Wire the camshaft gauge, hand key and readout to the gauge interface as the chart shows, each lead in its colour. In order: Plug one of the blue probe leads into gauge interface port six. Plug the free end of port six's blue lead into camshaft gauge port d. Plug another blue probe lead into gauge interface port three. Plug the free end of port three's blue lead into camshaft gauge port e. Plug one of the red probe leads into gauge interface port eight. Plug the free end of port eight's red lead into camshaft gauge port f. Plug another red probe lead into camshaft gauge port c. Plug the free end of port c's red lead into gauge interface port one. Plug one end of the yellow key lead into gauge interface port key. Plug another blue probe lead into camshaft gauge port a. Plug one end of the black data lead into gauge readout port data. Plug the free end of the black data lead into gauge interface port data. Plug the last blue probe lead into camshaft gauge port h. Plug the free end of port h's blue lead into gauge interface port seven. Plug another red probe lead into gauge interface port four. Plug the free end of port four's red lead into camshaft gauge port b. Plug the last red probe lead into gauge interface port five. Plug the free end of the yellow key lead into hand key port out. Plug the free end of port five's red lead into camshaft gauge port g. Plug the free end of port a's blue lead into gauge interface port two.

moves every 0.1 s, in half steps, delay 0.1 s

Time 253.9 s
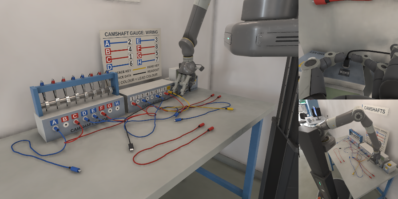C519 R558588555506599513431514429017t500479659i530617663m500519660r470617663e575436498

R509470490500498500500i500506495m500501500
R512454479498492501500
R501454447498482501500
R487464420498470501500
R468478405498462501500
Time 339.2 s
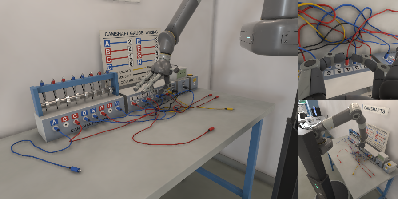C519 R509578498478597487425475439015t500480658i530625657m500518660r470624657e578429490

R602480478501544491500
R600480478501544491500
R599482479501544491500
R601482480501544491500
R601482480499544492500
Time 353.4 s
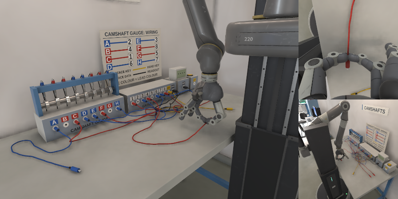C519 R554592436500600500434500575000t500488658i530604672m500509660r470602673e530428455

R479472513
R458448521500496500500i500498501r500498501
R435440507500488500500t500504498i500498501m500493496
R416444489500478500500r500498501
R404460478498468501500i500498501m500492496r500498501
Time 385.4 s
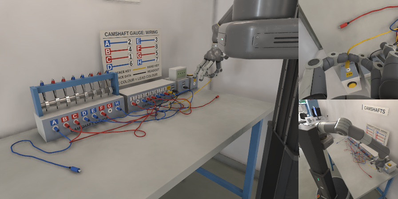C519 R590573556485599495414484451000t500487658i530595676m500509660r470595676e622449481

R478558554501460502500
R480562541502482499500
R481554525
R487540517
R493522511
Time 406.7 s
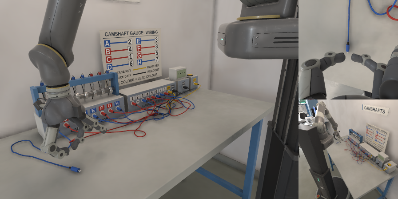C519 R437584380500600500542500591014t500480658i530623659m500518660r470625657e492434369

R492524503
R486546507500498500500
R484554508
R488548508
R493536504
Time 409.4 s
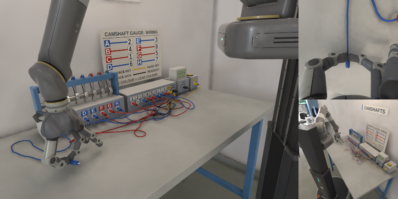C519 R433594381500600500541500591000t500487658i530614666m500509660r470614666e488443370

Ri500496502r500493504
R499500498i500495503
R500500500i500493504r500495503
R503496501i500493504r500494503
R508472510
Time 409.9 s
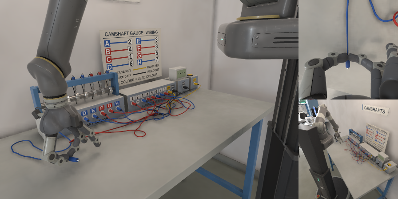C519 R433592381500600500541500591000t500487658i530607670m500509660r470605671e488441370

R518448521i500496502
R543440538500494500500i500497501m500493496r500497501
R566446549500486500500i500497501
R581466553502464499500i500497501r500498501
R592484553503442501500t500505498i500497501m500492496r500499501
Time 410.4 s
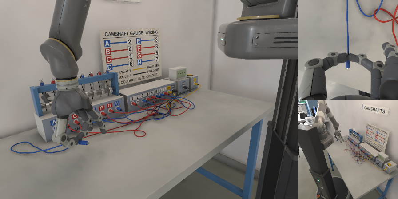C519 R440581387500600500538500593000t500487658i530599674m500509660r470598675e493427375

R594496552503428501500t500505497m500491495r500498501
R593498557503422501500t500506497i500498501m500490494
R589498563503422501500t500507496m500489493
R580496568501422502500m500488493
R571494577501420502500
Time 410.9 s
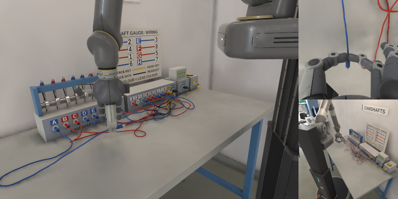C519 R467577404496600502470497595000t500487658i530595676m500509660r470595676e498414397

R559492587501422502500m500488492
R547492589499426503500
R539492588498430501500
R534490586498434501500
R536490581498438501500
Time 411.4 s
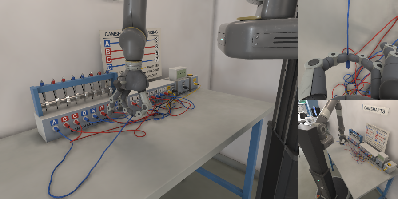C519 R481576425493600498417496556000t500487658i530595676m500509661r470595676e507410427

R537492576497440503500
R534492575497440503500
R532492576496442501500
R530492574498442501500
R530492576498440501500
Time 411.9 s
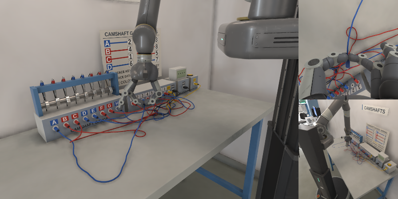C519 R491573448494600492400494494000t500487658i530595676m500509660r470595676e525410454

R528494577496438501500
R525502585496436499500
R518514595496436499500
R500534593498448501500
R484552584498470501500
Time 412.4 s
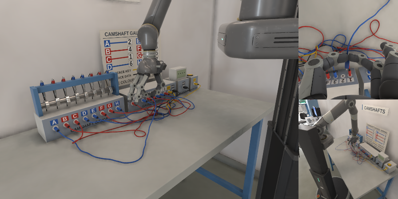C519 R498573471500599487422492438000t500488658i530595676m500508660r470595676e547418474

R474558566500486500500
R471554546
R474542528
R481530519
R489516512i500499500m500489494r500499500
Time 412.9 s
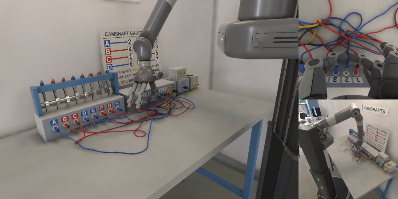C519 R493587487502599486432491428000t500488658i530595676m500508660r470595676e545437483

R497506503t500505497i500499501m500492496
R499500498t500503498m500494497
Ri500502499r500502499
Rr500503499
R495500504i500503499
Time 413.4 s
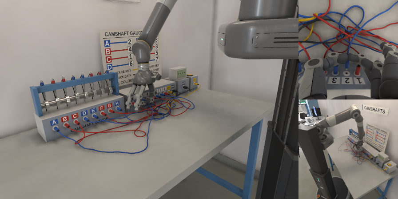C519 R491589489502599486432492428000t500488658i530595676m500508660r470594676e544439484

R488502508
R486502509
R490502508
R492500507
R494500506t500504498i500500499r500501500
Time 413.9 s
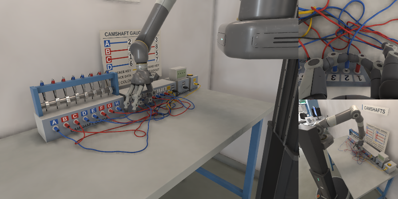C519 R489589490502599486432492428000t500487658i530598675m500508660r470597675e543440484

R494500506i500499500m500493496r500499500
R496500506t500505497i500498500m500492495
R495500504t500506497i500498501m500491495r500498501
R494498502t500507496m500490494
R492498503501498502500m500488493r500499501
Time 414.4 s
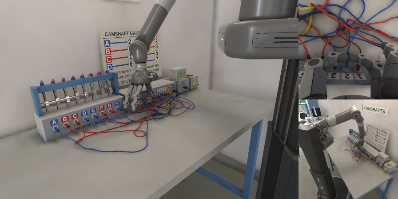C519 R488589491502599486431492428000t500488658i530596676m500508660r470596675e542441484

R492498501t500508495
hold
hold
R495498504507500508500
R493498504513502514500
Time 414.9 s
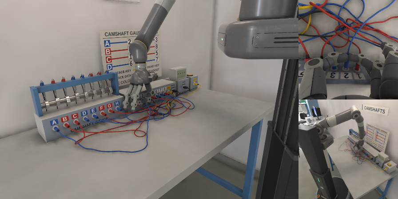C519 R488589491502599487432491427000t500488658i530595676m500508660r470595676e542441484

R494498506514502516500
R492498507511500513500
R487498511507500508500
R482496517
R482496521
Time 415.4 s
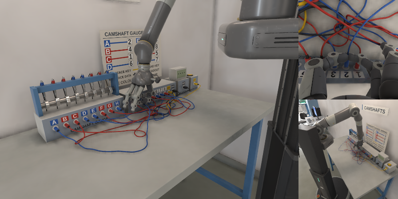C519 R487589492492600496431491428000t500487659i530595676m500508660r470595676e541436482

R481496524
hold
R486498515
R491498510
R495498504
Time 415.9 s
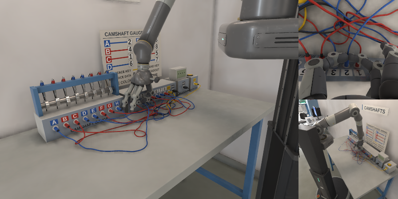C519 R486589493492600496431492428000t500487659i530595676m500508660r470595676e541436482

R498498501
R501498497
R501500496
hold
hold
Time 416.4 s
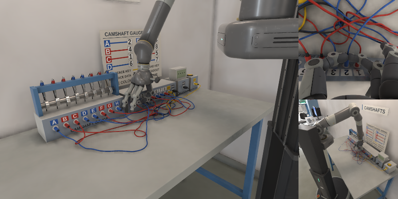C519 R486589493491600497431491428000t500487659i530595676m500508660r470595676e541435481

Rt500506495i500502499m500490494r500502499
R499500498t500498497i500514493m500501497r500514492
Rt500489499i500523486m500513500r500517491
R501498497t500486500i500522486m500518500r500522487
R502492499t500485501i500516489r500518487
R504486499t500491501i500509492r500513490
R508472493t500497500
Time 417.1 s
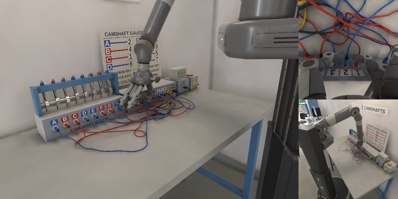C519 R486588492491600497432491428025t500475658i530620661m500523660r470618663e541434481

R518458485500502500500i500503497
R541452478499508498500e528446482
R567454473501516496500e532438476
R585462482501522496500e534440476
R593468494501524496500i500505496
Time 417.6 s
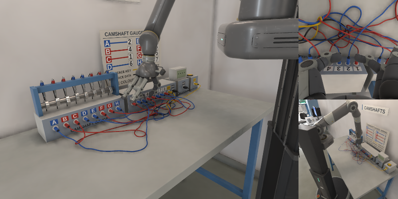C519 R495578488492600498427492432031t500472658i530621660m500526660r470624658e547422477

R597474499499524496500
R597476501499524496500i500502498
R599476500500524494500
R599476500500524494500
R596476501499524496500
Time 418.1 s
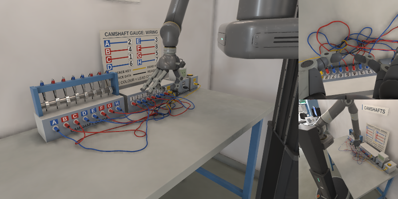C519 R522570487495600500413496451031t500472658i530625657m500526660r470624658e558409471

R598476502499524496500
R598478502498524494500
R593478500498522494500
R578480499499518496500
R562484502501512496500
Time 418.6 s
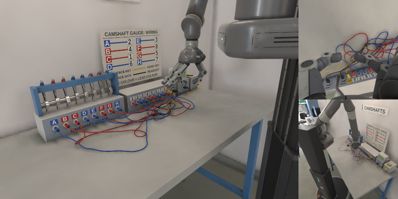C519 R548563487498600500404498472031t500472658i530624657m500526660r470624658e573401465

R545490502
R530494500499502498500
R515496501
hold
R500500500
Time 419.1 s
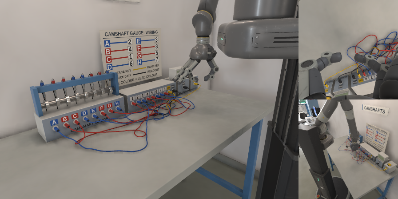C519 R560561487500600500403500477031t500472658i530624657m500526660r470624658e580398462

hold
R498502501t500504500m500496501
R486510515t500505500
R472520531500496500500m500495500
R457530546501484502500t500504500m500495500
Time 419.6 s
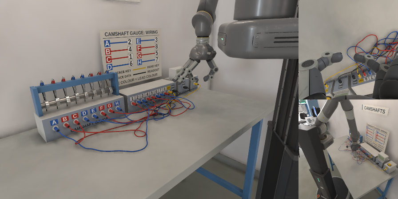C519 R560561488500600500403500477028t500473658i530624657m500524660r470624658e580399463

R446538559501472504500
R440542565502464506500t500499499m500499499r500501499
R440544565500460506500t500501499i500498502m500496498r500499500
R440542565500458506500t500502500i500500499m500499500r500501499
R442542566503458508500t500501499i500499501m500497499r500501499
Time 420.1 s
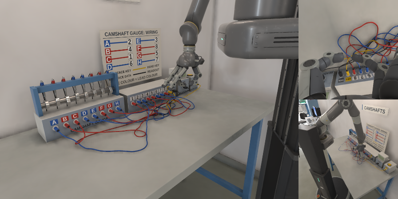C519 R544572504497600499412497452018t500477658i530624657m500518659r470622659e579414477

R445538561503462508500t500502500i500501499m500501501r500504496
R451534555500470506500t500501500r500505496
R462526543501482504500
R472520531
R486510515r500501499
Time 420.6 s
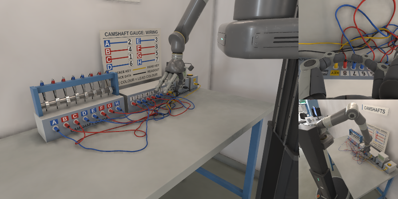C519 R530582520492600497432493427016t500479658i530624657m500518660r470624658e580432487

Re503504501
hold
hold
R487508513
R477518525
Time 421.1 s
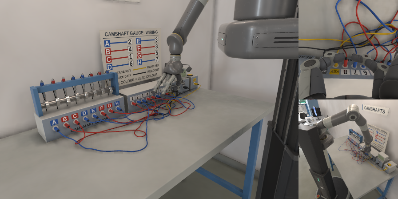C519 R529583522492600498432493427016t500479658i530624657m500518660r470625657e579434488

R480524522
R489522512
R497516503
R500510500
hold
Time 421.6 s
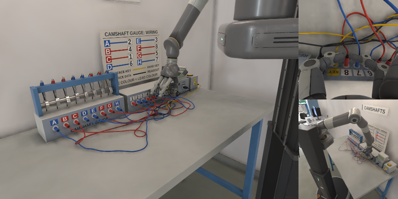C519 R525589526492600498432493427016t500479658i530624657m500518660r470625657e576441491

hold
hold
R498502501t500504501m500495500
hold
Rt500504501m500495500
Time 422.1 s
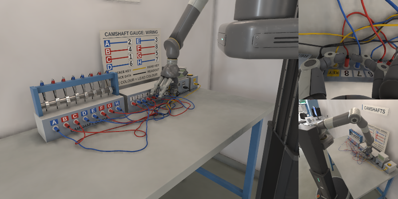C519 R525589526492600498431493428012t500481658i530624657m500516660r470625657e576441491

Rt500504500m500495500
Rt500504500m500495500
Rt500504500m500495500
Rt500504500m500496500
Rt500500499m500499499
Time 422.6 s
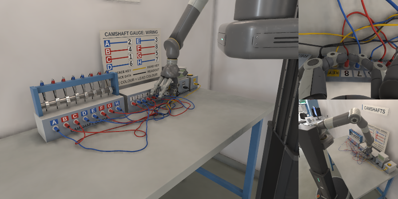C519 R525589526492600498431493428000t500486658i530624657m500509660r470625657e576441491

R497500499t500501498i500496503m500496497r500496504
R496498501i500493506r500493506
R495498504t500503499i500492506m500496498r500493506
R494498506t500503499i500492506r500493506
R492500507i500492506r500493505
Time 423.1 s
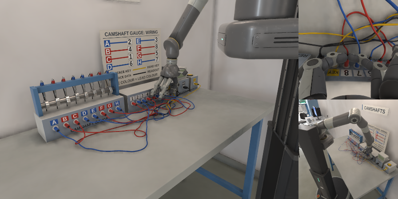C519 R525589526492600498431493428000t500486658i530617663m500509660r470618663e576441491

R490500508i500493505r500495503
R490500508i500492505
Rr500496503
Rr500493504
hold
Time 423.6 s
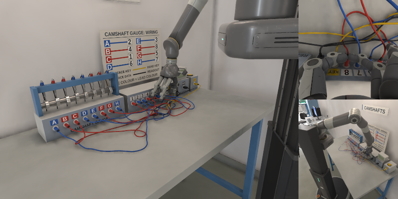C519 R524589527492600498431493428000t500486658i530606670m500509660r470611668e576441491

Rr500496502
Rr500496502
R491500510500498500500t500500499i500504498m500499498r500501500
Rt500496500i500512492m500505499r500509494
Rt500494501i500515489m500509500r500510493
R492498507t500493501i500514489m500509501r500513490
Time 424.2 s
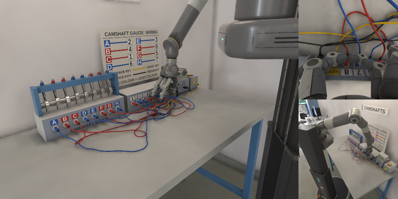C519 R524589527492600498431493428001t500485657i530611668m500510659r470612667e576441491

R494494506t500493501
R498486507t500494501
R503470503t500495501
R506458492
R506458462t500500501
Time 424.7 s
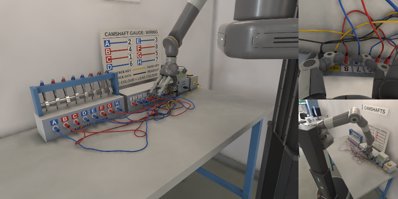C519 R524585527492600498432493427017t500478658i530624657m500518660r470625657e576438490

R497466442t500502500
R475490439
R455514448e461498498
R455524462
R471522476
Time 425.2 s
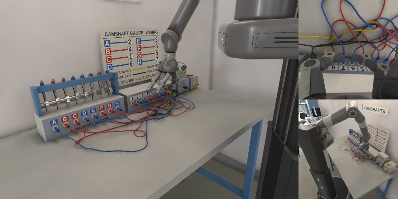C519 R519580514492600498432493427016t500479658i530624657m500518660r470625657e572430486

R487512487
hold
hold
R487510513
R476520523
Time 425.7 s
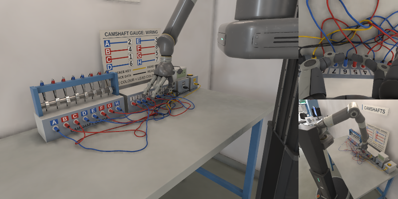C519 R516583511492600498432493427016t500479658i530624657m500518660r470625657e568431486

R479524520
R489522510
R497516503
R500510500
hold
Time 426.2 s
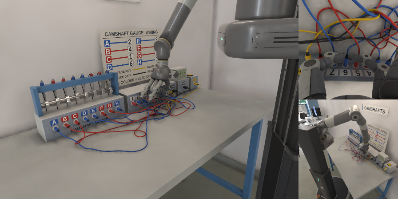C519 R512589514492600498432493427016t500480658i530624657m500518660r470625657e565438489

hold
R499502503t500499501
hold
Rt500503501m500495500
Rt500504501
R497502503t500504500m500494499
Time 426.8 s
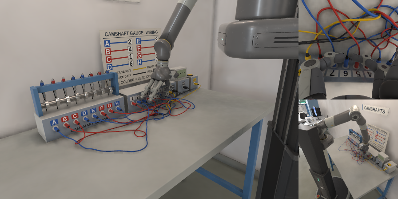C519 R512589514492600498431493428014t500480658i530624657m500518660r470625657e565438489

Rt500504500m500494500
R496502499t500504500m500495500
Rm500495500
Rt500504500m500496500
Rt500505500
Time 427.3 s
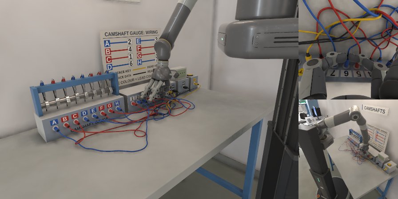C519 R512589515492600498431493428001t500485658i530624657m500509660r470625657e564438489

Rt500500499m500498499
R498500501t500502498i500496504m500496497r500497502
R497498503i500493506r500494505
R496498506t500503498i500493506m500495497r500493506
R492498507i500493506m500495498r500492506
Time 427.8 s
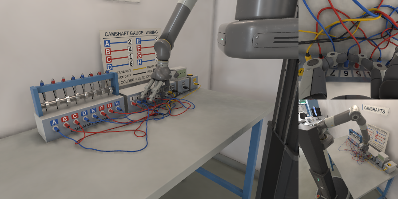C519 R512589515492600498431493427000t500486658i530622660m500508660r470622660e565438489

R492498509i500492506r500492506
R492500509i500494504r500493505
R491500510i500498501r500493505
Ri500497502
Ri500495503
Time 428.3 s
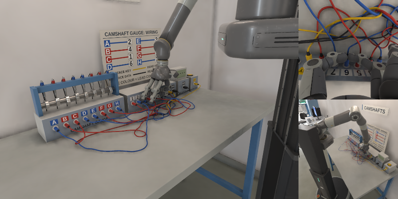C519 R512589515493600498431493428000t500485658i530612667m500509661r470611668e565439489

hold
Ri500498501m500496498r500499501
R490500508t500501499i500502499m500499499
Rt500499500i500504498m500501500r500499500
Rt500497500m500502500r500501499
R490498508t500496500m500504500r500500499
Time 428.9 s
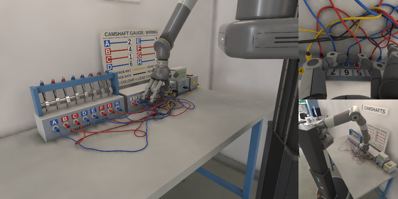C519 R511589515493600498431493428000t500485658i530611668m500509660r470610669e565439489

R492492507t500495500m500505500r500500501
R494486506t500491501i500506495m500509500r500507495
R499472503t500491501i500509493m500507500r500510492
R504458494i500511492r500511491
R508458468t500499500i500508493r500508493
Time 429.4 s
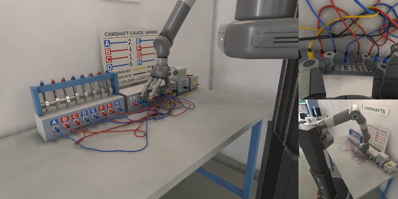C519 R511585515492600498432493427018t500477659i530618663m500518660r470617663e565436488

R501462447t500503499r500505496
R474480437i500503497r500503498
R447500438
R441514444t500502500i500505496
R448518452i500505496
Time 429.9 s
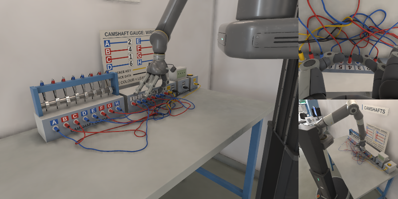C519 R506579502492600498432493427017t500478658i530621661m500519661r470625657e560426483

R462518464
R475516475
R485510486
hold
hold
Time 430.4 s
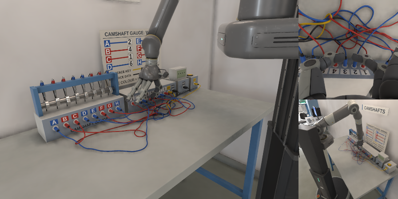C519 R497583494492600498432493427016t500479658i530623658m500519661r470624657e548428481

hold
hold
R487510513
R479520524
R482524521
